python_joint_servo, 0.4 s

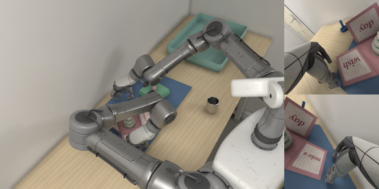R joints 95 40 -115 89 83 -14 26, 737 -47 822, 2 4 -100, 61 79 4, 19, tips 16 26 123, 17 75 124, 7 47 80, -11 43 72. L joints 85 31 -90 108 -107 111 -16, 472 100 823, 2 4 -100, -34 -94 -5, 19, tips 16 -26 122, 17 -75 124, 7 -47 81, -11 -43 72. Torso joints 642. Base. Camera -59 542 1850, 52 -47 -71, -68 -74 -1
right.servo_j([1.650, 0.701, -1.999, 1.561, 1.454, -0.238, 0.455])
right.gripper.move(0.019)
right.move_thumb(0.016, 0.026, 0.123)
right.move_index(0.017, 0.075, 0.124)
right.move_middle(0.007, 0.047, 0.080)
right.move_ring(-0.011, 0.043, 0.072)
left.servo_j([1.481, 0.545, -1.575, 1.893, -1.872, 1.943, -0.274])
left.gripper.move(0.019)
left.move_thumb(0.016, -0.026, 0.122)
left.move_index(0.017, -0.075, 0.124)
left.move_middle(0.007, -0.047, 0.081)
left.move_ring(-0.011, -0.043, 0.072)
torso.move(0.642)
base.move(0.000, 0.000, 0.000)

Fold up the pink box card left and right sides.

right.servo_j([1.573, 0.722, -1.944, 1.573, 1.200, -0.255, 0.652])
right.move_thumb(0.015, 0.026, 0.123)
right.move_middle(0.007, 0.047, 0.081)
left.servo_j([1.501, 0.506, -1.627, 1.844, -1.838, 1.923, -0.221])
left.move_thumb(0.015, -0.026, 0.122)
left.move_index(0.017, -0.075, 0.123)
